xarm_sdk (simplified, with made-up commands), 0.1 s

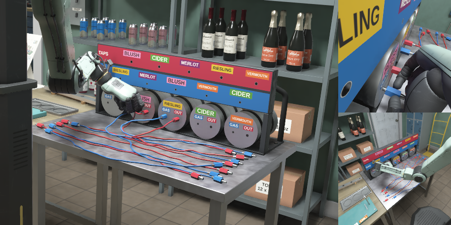R 672 133 50, 42 -6 -91, 0 -100 6, 5, tips 20 38 129, 24 72 131, 8 53 81, -14 50 72. Base. Camera -859 -987 558, 82 51 -25, 54 -84 7
arm.set_servo_cartesian([671.6, 133.5, 50.1, 176.0, -24.7, 1.5])
arm.set_gripper_position(40)
arm.move_thumb(20.1, 37.7, 128.5)
arm.move_index(23.9, 71.8, 131.5)
arm.move_middle(8.2, 52.7, 80.8)
arm.move_ring(-13.5, 50.2, 72.0)
base.move(0.0, 0.0, 0.0)

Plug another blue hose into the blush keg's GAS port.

arm.set_servo_cartesian([659.4, 135.2, 48.2, 175.7, -26.1, 1.6])
arm.set_gripper_position(115)
arm.move_thumb(21.1, 30.9, 129.5)
arm.move_index(23.0, 78.8, 130.5)
arm.move_middle(8.2, 52.7, 86.8)
arm.move_ring(-13.5, 49.2, 77.0)
base.move(-0.1, 0.0, 0.0)
